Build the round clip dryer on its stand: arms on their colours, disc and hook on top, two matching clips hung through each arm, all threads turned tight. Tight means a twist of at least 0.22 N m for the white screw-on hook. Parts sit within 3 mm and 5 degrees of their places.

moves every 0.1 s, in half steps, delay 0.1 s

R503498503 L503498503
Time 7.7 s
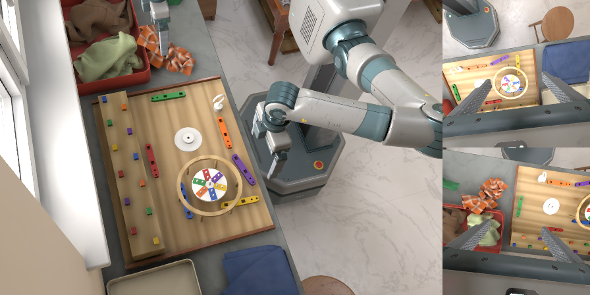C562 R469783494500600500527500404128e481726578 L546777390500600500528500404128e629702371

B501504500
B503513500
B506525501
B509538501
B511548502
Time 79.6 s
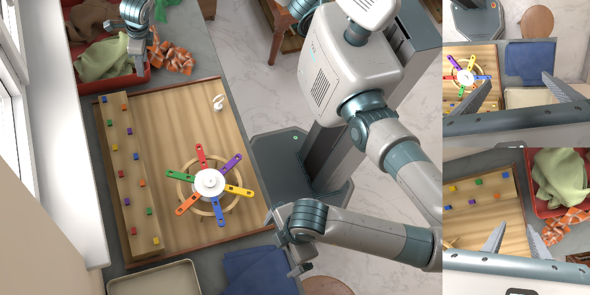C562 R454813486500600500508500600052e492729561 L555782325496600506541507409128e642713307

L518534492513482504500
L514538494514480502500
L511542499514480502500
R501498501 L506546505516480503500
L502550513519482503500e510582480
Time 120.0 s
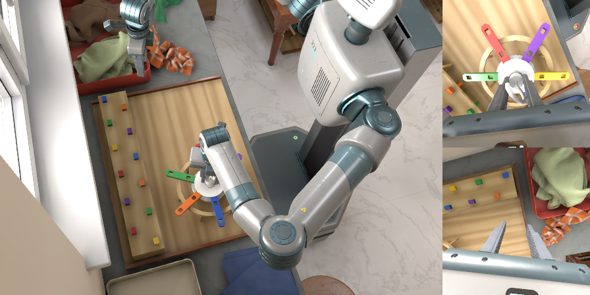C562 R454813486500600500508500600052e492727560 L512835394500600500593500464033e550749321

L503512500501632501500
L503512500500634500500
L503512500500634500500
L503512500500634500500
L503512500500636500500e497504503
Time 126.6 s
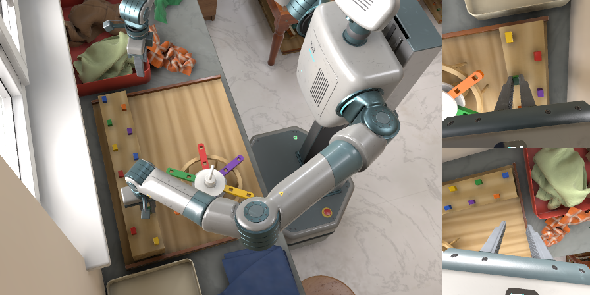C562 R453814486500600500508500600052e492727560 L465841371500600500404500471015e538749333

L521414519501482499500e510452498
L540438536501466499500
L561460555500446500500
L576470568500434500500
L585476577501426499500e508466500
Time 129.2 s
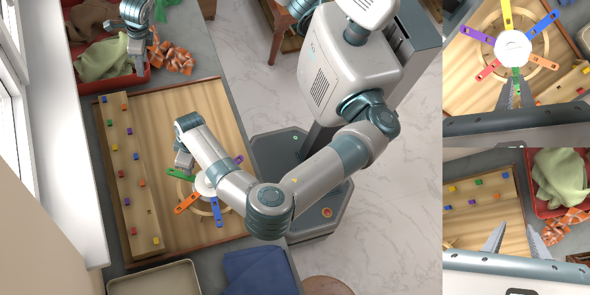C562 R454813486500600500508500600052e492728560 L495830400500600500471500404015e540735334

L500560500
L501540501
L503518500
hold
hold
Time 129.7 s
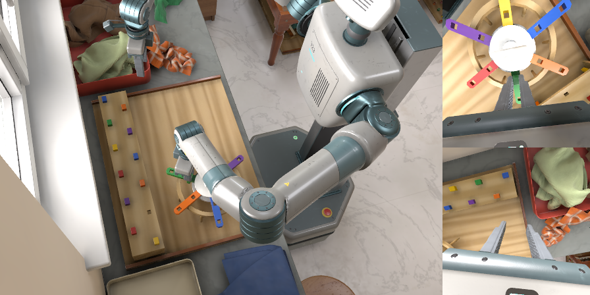C562 R454813486500600500508500600052e492728560 L495840400500600500471500404015e539740334

L503500500500500500513
hold
hold
hold
L501486499e499490504
L501466499e503478503
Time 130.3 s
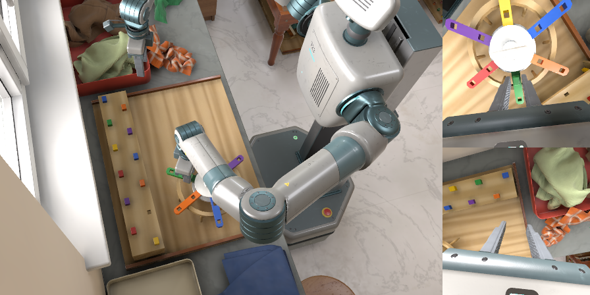C562 R454814486500600500508500600052e492728560 L495840400500600500471500404028e539740334

L489452501500506500500
L466454502500518500500
L434466505500534500500
L404480505500548500500
L386494507500558500500e453526555
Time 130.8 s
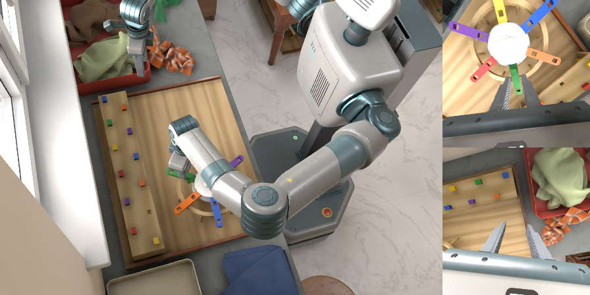C562 R454813486500600500508500600052e492728560 L485832400500600500455500411028e536737338

L377502505501564501500e448534563
L376508506501566501500e446540572
L376510506500564503500e443548581
L379516506500564503500e444552589
L381524506499562504500
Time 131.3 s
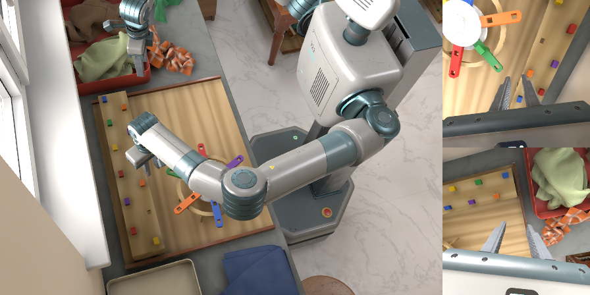C562 R453813486500600500508500600052e492727560 L460833401501600501421501438028e525746353

L394534504499556504500
L414542503499544504500
L442550501500530503500
L467556500500518503500
L487548499
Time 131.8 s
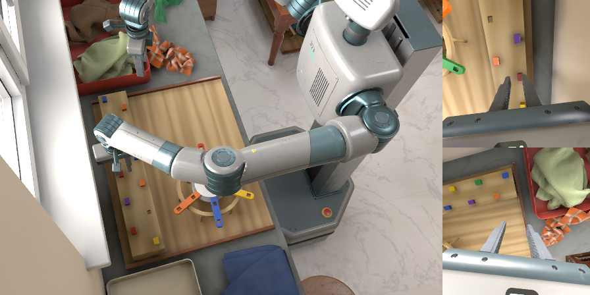C562 R453814486500600500508500600052e492727560 L441842403501600501405501469028e517758370

L497528497
hold
L503500497499500501500
hold
L503498500
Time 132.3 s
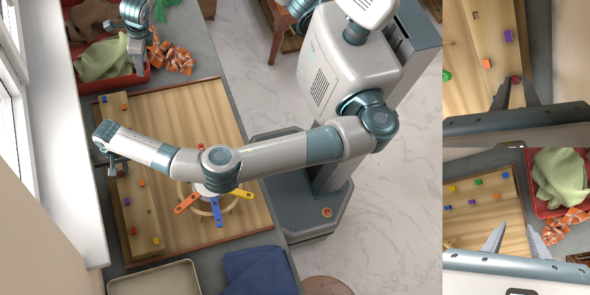C562 R454813486500600500508500600052e492727560 L439847402500600500404500472028e517761371

L503498500500500500472
hold
hold
hold
L504484498
L504460498e497474503
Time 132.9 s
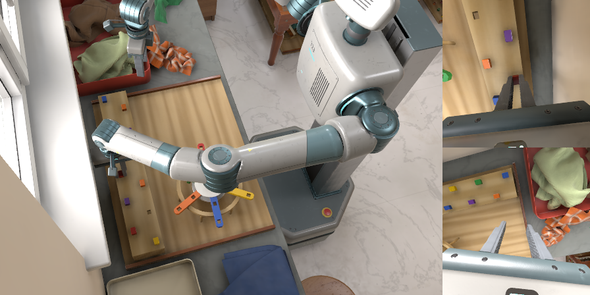C562 R453814486500600500508500600052e492727560 L439847403500600500404500472015e517761371

L504432498
L506412500
L519416506
L548438516
L582464528500502500500
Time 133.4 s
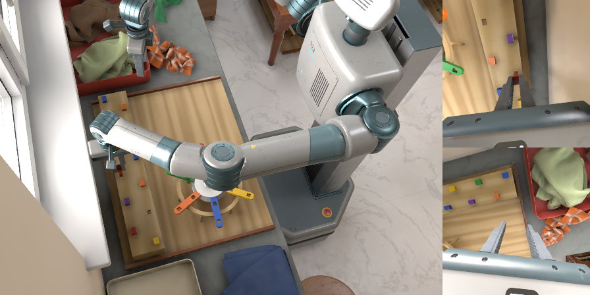C562 R454813486500600500508500600052e492728560 L441832403500600500404500472015e519750367

L614478538e531456433
L635482547501504499500
L647484552501504499500
L651484553e529468453
L653486555500504497500e524466468
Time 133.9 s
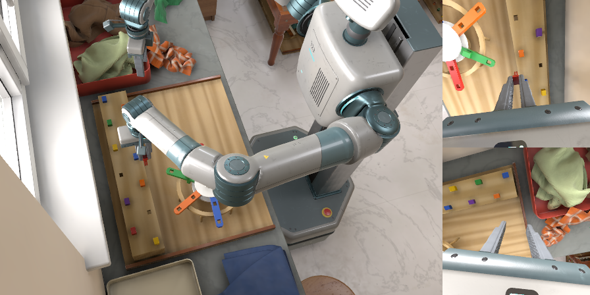C562 R454813486500600500508500600052e492728561 L466828413499600500404498474015e526740352

L651484553500504497500e519466479
L653486555501504496500e514470488
L638486550501504496500
L614488541
L578492527
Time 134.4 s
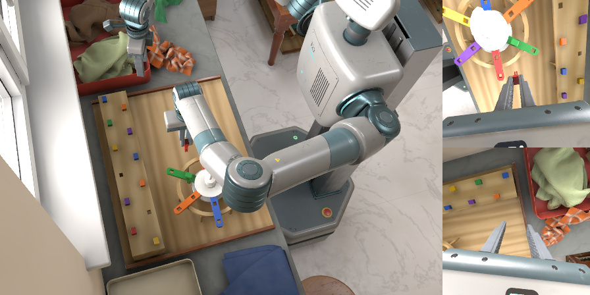C562 R454813486500600500508500600052e492727560 L498824424499600499403499476015e530732349

L543496515
hold
hold
hold
L503510497501502501500
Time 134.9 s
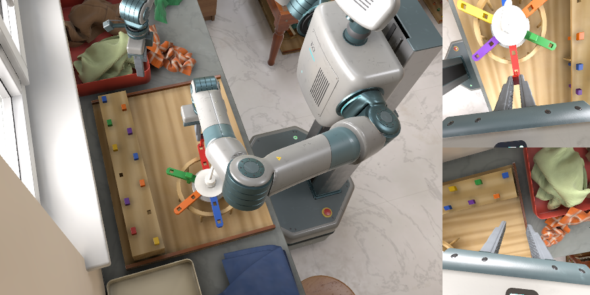C562 R453814486500600500508500600052e492727560 L505824427500600500403500477015e530732350

L503520497
L503524497
L501520499
hold
L503504500
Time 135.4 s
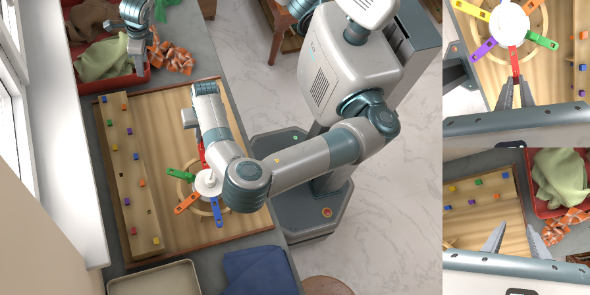C562 R453814486500600500508500600052e492727560 L505828427500600500403500478015e529735349

hold
hold
hold
L503522500
L503546500e490528508
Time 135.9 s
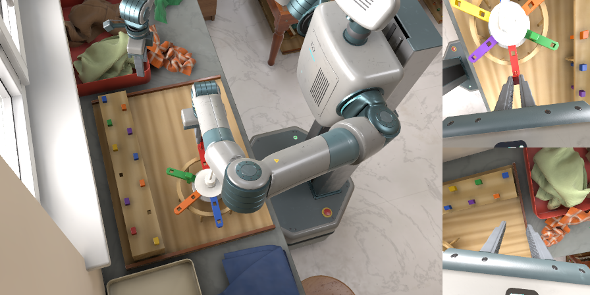C562 R454813486500600500508500600052e492727560 L505829427500600500403500478015e529736349

L503564500
L501560499
L501540499
hold
hold
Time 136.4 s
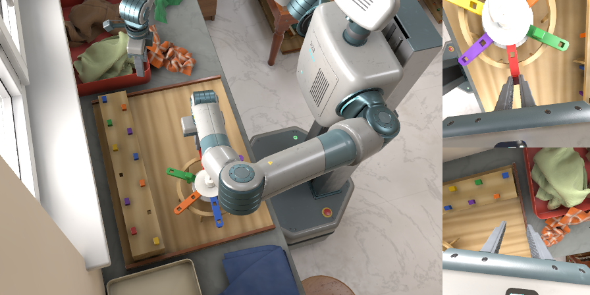C562 R453814486500600500508500600052e492728560 L505840427500600500403500477015e527742350

L503500500
hold
L503500500500500500513
hold
hold
hold
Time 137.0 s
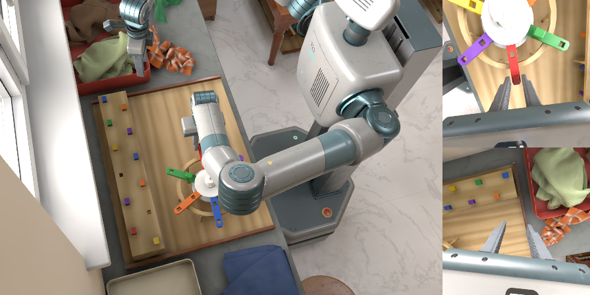C562 R453814486500600500508500600052e492728560 L505840427500600500403500477028e527742351

L503494497
L501476499
L497458497
L471450496
L441458490500498500500
L399474484500496500500e491498516
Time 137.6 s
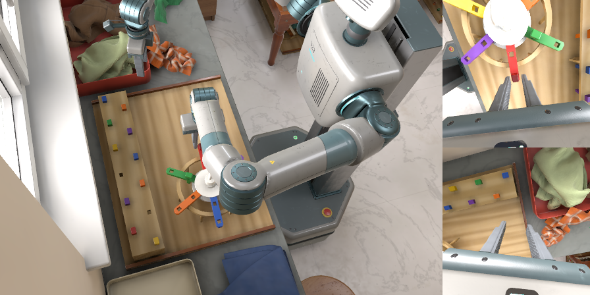C562 R454813486500600500508500600052e492728560 L502834426500600500403500478028e528739350

L369490478500494500500e482512529
L352502476e474526541
L349512476499496501500e470542548
L350520478500496503500e466550558
L360528479500494503500e464550570
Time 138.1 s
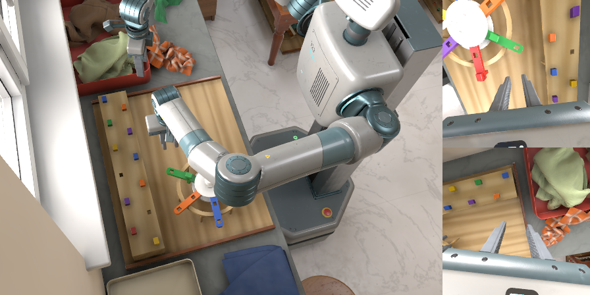C562 R453814486500600500508500600052e492727560 L473833422501600500403501474028e522744359

L383540480
L411548485
L446556489499498504500
L473556494
L491542498
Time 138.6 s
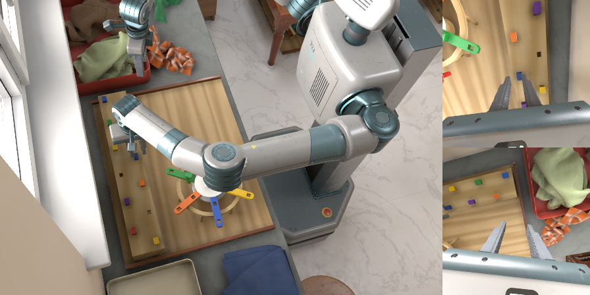C562 R453814486500600500508500600052e492727560 L451844419501600500404501472028e517755370

hold
hold
hold
hold
L504498498500500500472
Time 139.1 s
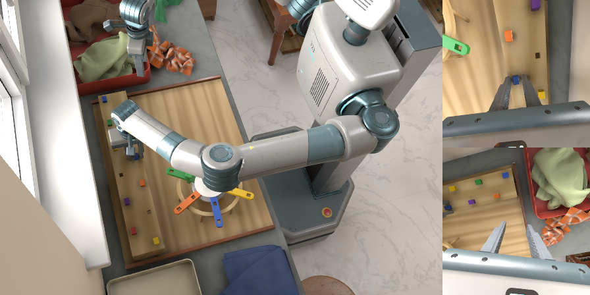C562 R454813486500600500508500600052e492727560 L450847419500600500404500471028e517757370

hold
hold
L501498499
L501484499
L503460500
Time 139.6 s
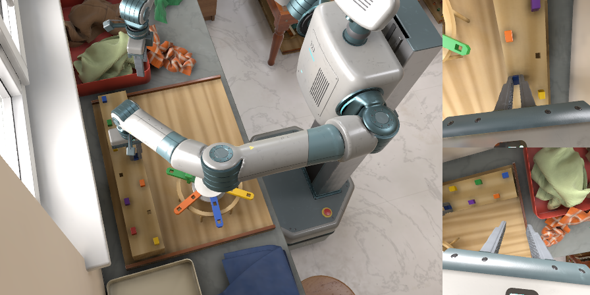C562 R453814486500600500508500600052e492728560 L450847419500600500404500471015e517757370

L503434500e503462500
L504416498e504450498
L508416494500494500500
L516432488500484500500
L533456476500466500500
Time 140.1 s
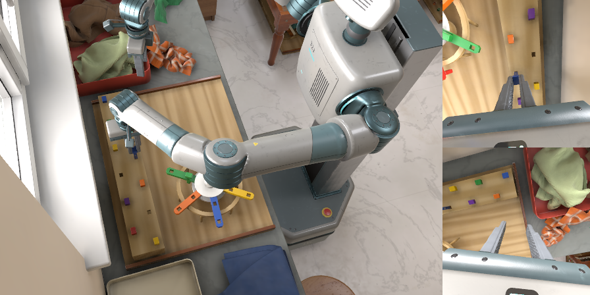C562 R454813486500600500508500600052e492727560 L451831418499600500405499468015e519746368

L545468462500444500500
L559476453501428499500e529470438
L565480446501420499500e536466433
L569484444501416499500
L571486443501416499500
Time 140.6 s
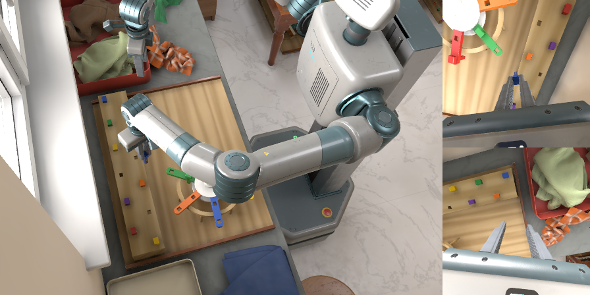C562 R454814486500600500508500600052e492728560 L463826408499600500433499425015e526738354

L571488443501414499500
L571492443501414499500e544472440
L571494445501414499500
L571494445500414497500
L569494444501414499500
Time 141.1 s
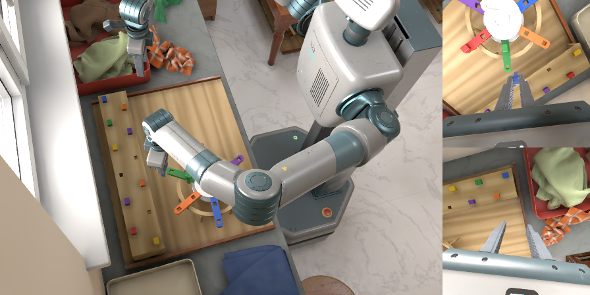C562 R454813486500600500508500600052e492728560 L478824396499600500493500400015e537732339

L569496444501414499500
L569496444500414500500e553476451
L569496444499416499500
L569496444500416497500
L569496444501414499500
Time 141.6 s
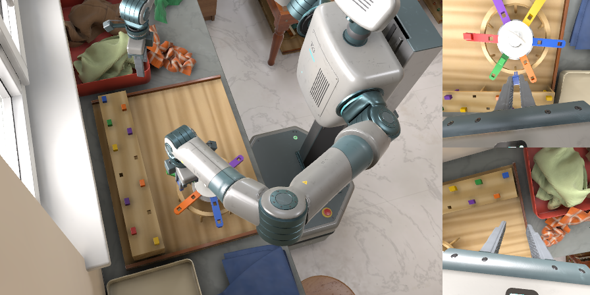C562 R454813486500600500508500600052e492728560 L493824384499600500554500416015e549727327

L569498444501414499500
L569498444500414500500e562488456
L571498445500414500500e562490459
L570498447500414500500
L570498447501414499500e571520448
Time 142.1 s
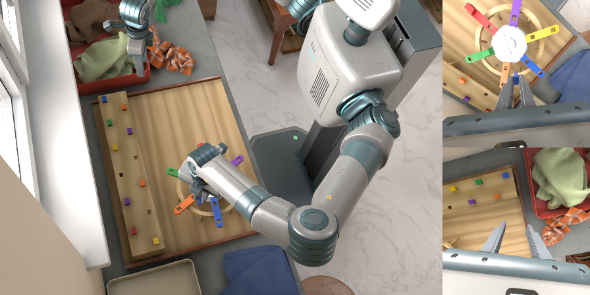C562 R454813486500600500508500600052e492728560 L508824372499600500594501467015e565724316

L568500446501416499500e573528450
L561500450500424497500
L549500461499440499500
L534498474499460499500
L519498488500478500500
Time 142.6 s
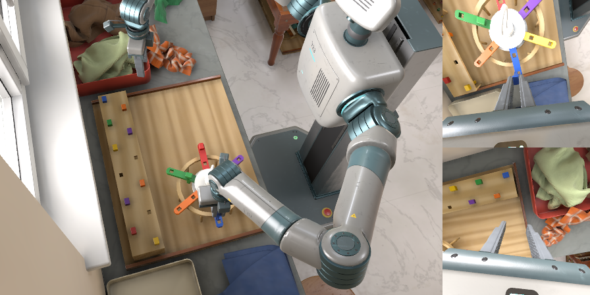C562 R454813486500600500508500600052e492728560 L520824362500600500598500519015e579728307

L508498497500492500500
hold
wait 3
L500498503
hold
hold
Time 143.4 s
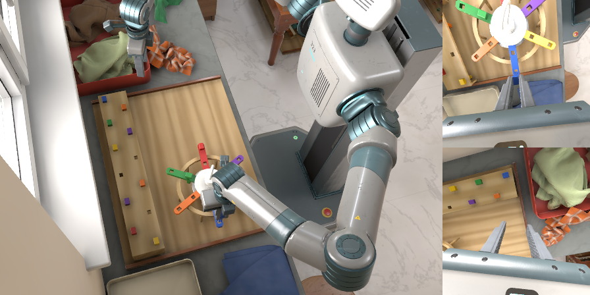C562 R454813486500600500508500600052e492728560 L520824361500600500597500522015e580728307

hold
L501508501
L500518503
L501524501
L501520501
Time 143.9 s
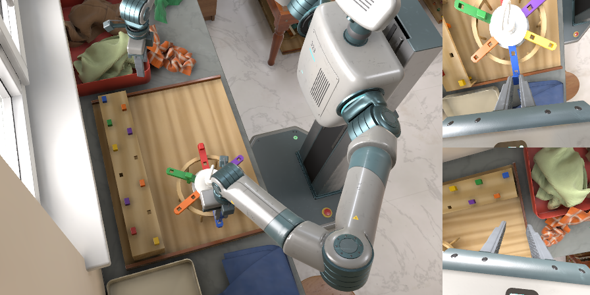C562 R454813486500600500508500600052e492728560 L520827362500600500597500522015e578730307

hold
L503504503
L501500501
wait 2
L501522501e491522498
L501546501e486548495
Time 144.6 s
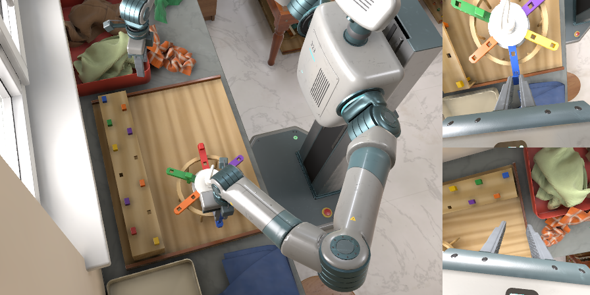C562 R454813486500600500508500600052e492728560 L520828362500600500597500522015e578731307

L503562500
L503560500
L501540501
hold
L501504501
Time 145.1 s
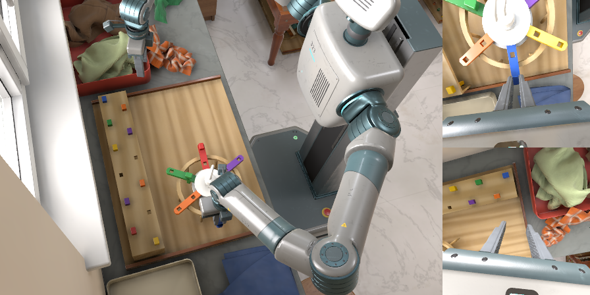C562 R454813486500600500508500600052e492728560 L520840362500600500597500523015e575740306

hold
hold
L503500500500498500513
hold
hold
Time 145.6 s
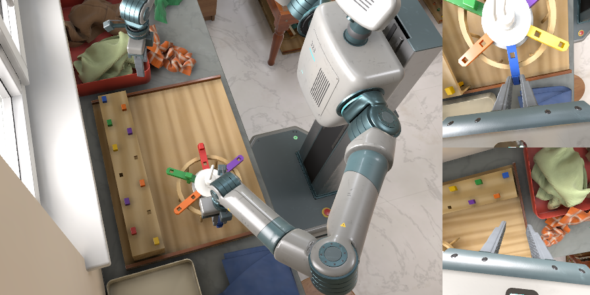C562 R454813486500600500508500600052e492728560 L520840362500600500597500523028e575740306

hold
L501494501
L501476501
L497458500
L478452494
L454458485
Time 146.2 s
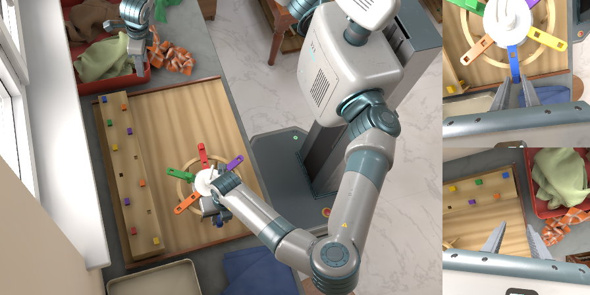C562 R454813486500600500508500600052e492728560 L520836362500600500597500523028e576737306

L418474474500498500500e456488525
L386488465500496500500e437494534
L365500461500494500500e421506542
L359510459e413518548
L362520459499496501500e415530550
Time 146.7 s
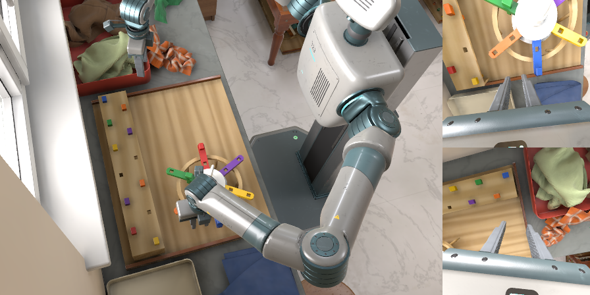C562 R453814486500600500508500600052e492728560 L498832355501600501597499526028e564737313

L370530458499496501500e413538554
L392540467e426544549
L418550474499496504500e438546541
L451556485
L478556491
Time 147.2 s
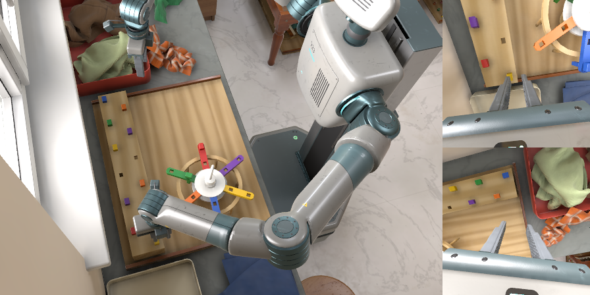C562 R453814486500600500508500600052e492728560 L473842347501600501596499529028e549745322

L496540496499500501500
hold
hold
hold
hold
hold
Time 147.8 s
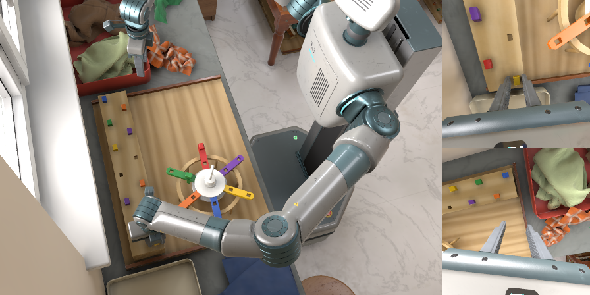C562 R454813486500600500508500600052e492728560 L472847347500600500596500529028e548748323

L504498501500500500472
hold
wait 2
L501494501
L501474501
L501446501
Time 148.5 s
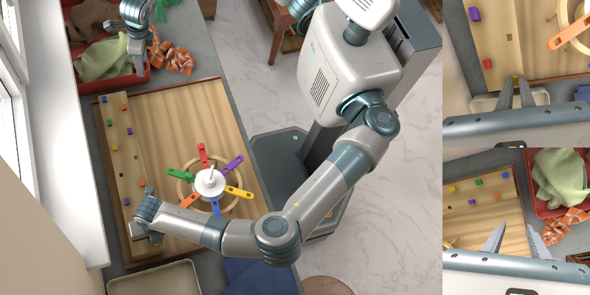C562 R454814486500600500508500600052e492728560 L472846347500600500596500529015e548748323

L503408500e508454500
L507382501500502500500e514438499
L519388503500512500500
L536416508500526500500
L559454513500544500500
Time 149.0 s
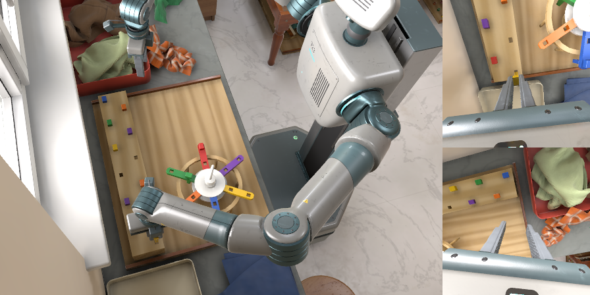C562 R454813486500600500508500600052e492728560 L473827347499600500597501525015e553736320

L577480516500560500500
L589494521500572497500
L591498528500576497500e548498468
L590498535500578497500e543496474
L587500541501580499500e540498477
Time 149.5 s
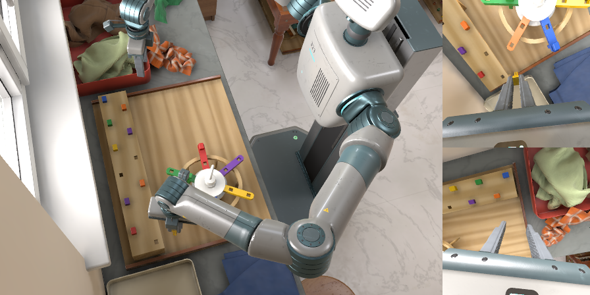C562 R454813486500600500508500600052e492727560 L490823351499600500597501477015e565734313

L584502544501580499500
L582500550500580500500
L578500554500580500500
L575500560499580499500
L571500564500580497500e500496500
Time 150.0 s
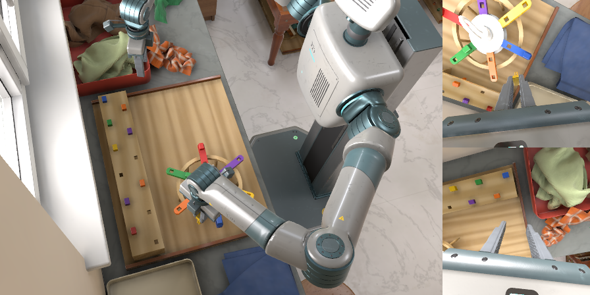C562 R454813486500600500508500600052e492728560 L508823362499600500566501424015e572735309

L567500569500580497500e489494506
L564500572501580499500e482496511
L562502575501580499500e475494515
L559502578501578499500e467498519
L553500578500574500500e459496525
